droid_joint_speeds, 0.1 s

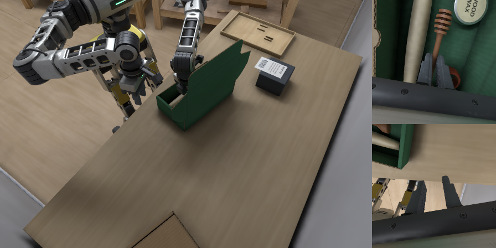R joints 100 44 -82 93 -82 104 20, 468 -214 1060, 0 0 -100, 50 -86 0, 30. L joints 97 -9 -107 48 -80 92 -35, 521 -20 948, 0 21 -98, 100 0 0, 8. Torso joints 402. Base. Camera 947 -458 1696, -39 37 -84, 69 72 0

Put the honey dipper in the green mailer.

[0.00, 0.01, 0.00, 0.00, 0.00, 0.00, 0.00, 0.73, -0.11, -0.04, -0.05, -0.06, -0.05, -0.09, 0.00, 1.00, 0.000, 0.000, 0.000, 0.00]
